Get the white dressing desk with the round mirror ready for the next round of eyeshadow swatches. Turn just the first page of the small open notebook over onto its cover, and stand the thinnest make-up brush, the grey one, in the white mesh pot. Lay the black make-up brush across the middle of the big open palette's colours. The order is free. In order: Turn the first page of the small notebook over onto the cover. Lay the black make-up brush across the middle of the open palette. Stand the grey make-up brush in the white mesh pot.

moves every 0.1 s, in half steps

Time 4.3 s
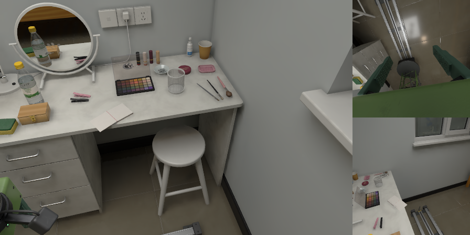C544 R438617284500600500523500403104e359470294

hold
B503500505
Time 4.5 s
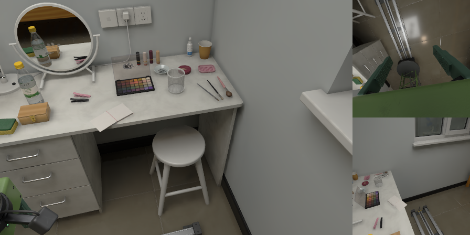C544 R438617284500600500523500403104e359470294

B512500516
B523500532
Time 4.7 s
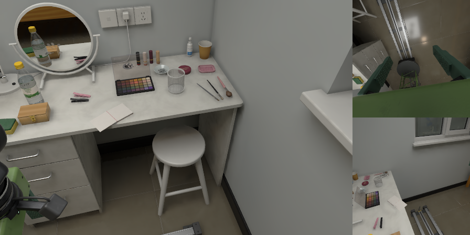C544 R441616291500600500526500403104e361470297

B534500547
B543498559
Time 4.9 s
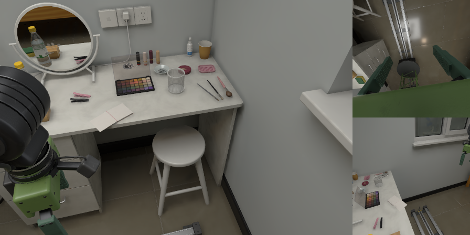C544 R450617309500600500533500406104e368470307

B548496566
B550494570
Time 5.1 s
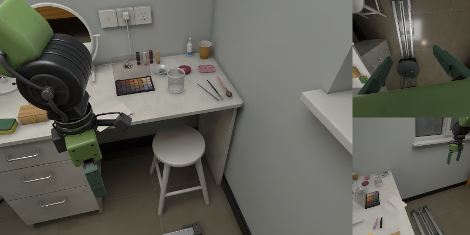C544 R457617326500600500541500409104e378470321

B549491569
B545489564
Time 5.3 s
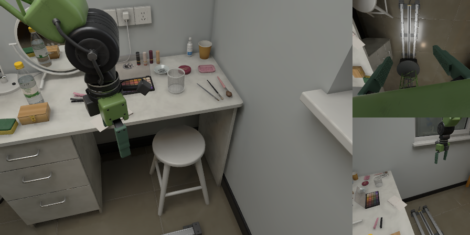C544 R467617355500600500552500415104e386470337

B538489555
B528490543
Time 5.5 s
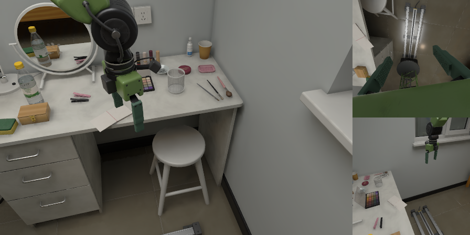C544 R471617373500600500559500419104e393470349

B518493528
B508497512
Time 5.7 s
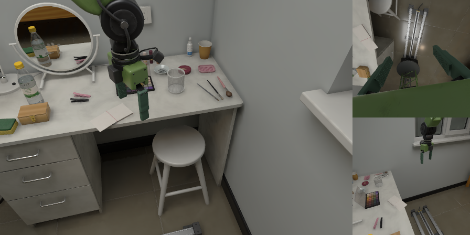C544 R472617380500600500562500421104e395470356

hold
hold
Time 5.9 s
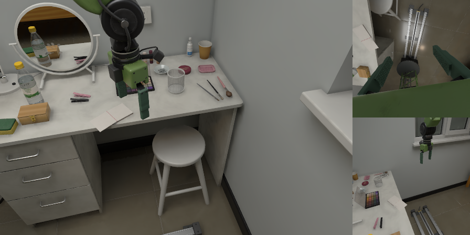C544 R472617380500600500562500421104e396470356

hold
hold
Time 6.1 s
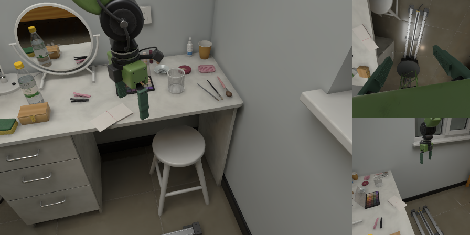C544 R472617380500600500562500421104e395470356

hold
hold
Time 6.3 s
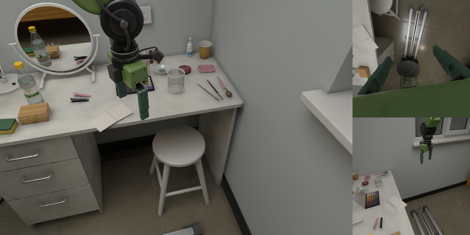C544 R472617380500600500562500421104e396470356

R492514519497500505491
R483530539493500510500
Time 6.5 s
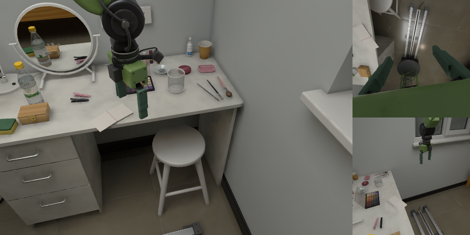C544 R470619383497600498561500421097e396471357

R479544561491500513500
R475550567490502515500
